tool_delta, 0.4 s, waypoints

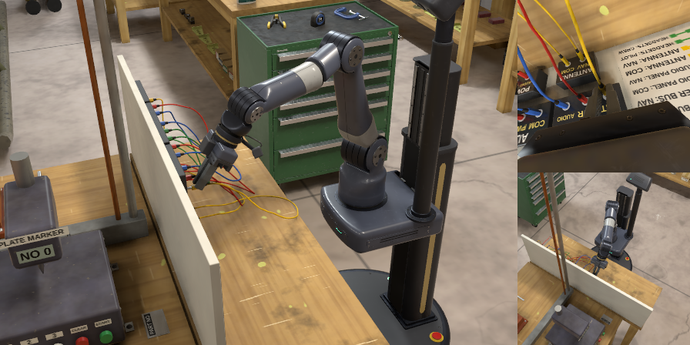R -168 846 1313, -54 82 -19, 33 0 -94, 11. Base. Camera 1051, -2 53 85, 100 3 0

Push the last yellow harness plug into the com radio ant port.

R483501512499500501489 B500500500
